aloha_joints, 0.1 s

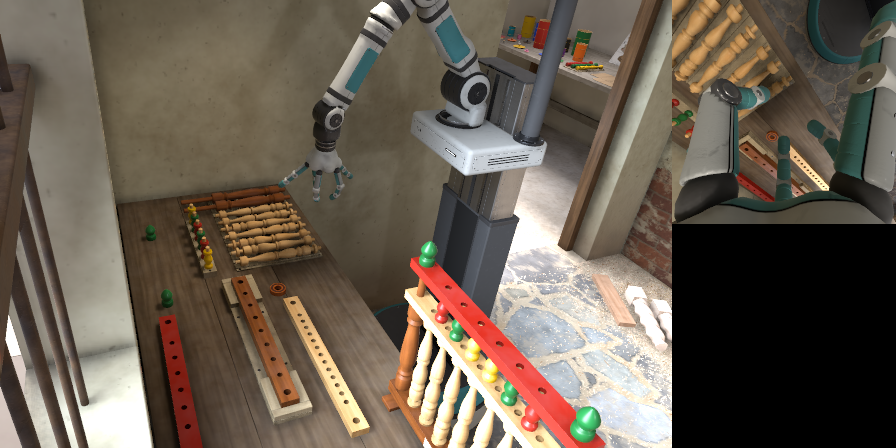R joints -2 31 119 -12 31 -78, 506 -12 229, -2 -11 -99, 0 99 -11, 64, tips 0 -40 147, 111 -36 131, 23 33 147, -24 33 146, -113 -37 129. Torso joints 866. Base. Camera 1078 1321 1004, -37 -77 -52, -92 39 7
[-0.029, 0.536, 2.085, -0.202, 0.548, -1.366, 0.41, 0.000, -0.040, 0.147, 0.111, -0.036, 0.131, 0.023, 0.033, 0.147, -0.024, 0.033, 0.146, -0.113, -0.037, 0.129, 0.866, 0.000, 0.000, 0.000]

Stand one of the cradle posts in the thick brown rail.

[0.061, 0.608, 2.001, -0.193, 0.582, -1.449, 0.34, 0.000, -0.035, 0.147, 0.113, -0.036, 0.129, 0.021, 0.029, 0.147, -0.020, 0.027, 0.146, -0.113, -0.037, 0.129, 0.866, 0.000, 0.000, 0.000]
